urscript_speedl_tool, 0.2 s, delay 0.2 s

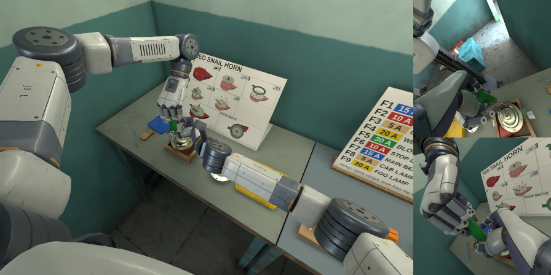R -113 481 482, -89 31 33, 35 0 94, 23, tips 15 21 124, 15 73 126, 6 44 70, -10 42 62, -21 40 57. L -118 439 483, 0 100 0, 38 0 92, 11, tips 15 -27 125, 15 -63 125, 7 -44 72, -10 -40 64, -21 -40 58. Base. Head 24 48. Camera 646, 0 74 67, 100 0 0

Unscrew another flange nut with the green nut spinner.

speedl(in_tool([0.000, 0.000, 0.000, 0.00, 0.00, 0.00]), a=5) # right
rq_move(193) # right
set_thumb([0.000, 0.000, 0.000]) # right
set_index([0.000, 0.000, 0.000]) # right
set_middle([0.001, -0.001, 0.007]) # right
set_ring([0.000, -0.001, 0.009]) # right
set_little([0.003, -0.003, 0.008]) # right
speedl(in_tool([0.000, 0.000, 0.002, 0.00, 0.00, -0.04]), a=5) # left
rq_move(255) # left
set_thumb([0.000, 0.000, 0.000]) # left
set_index([0.000, 0.000, 0.000]) # left
set_middle([0.000, 0.000, -0.007]) # left
set_ring([0.000, 0.001, -0.009]) # left
set_little([-0.002, -0.002, -0.008]) # left
set_base([0.000, 0.000, 0.00])
set_head([0.00, 0.00])
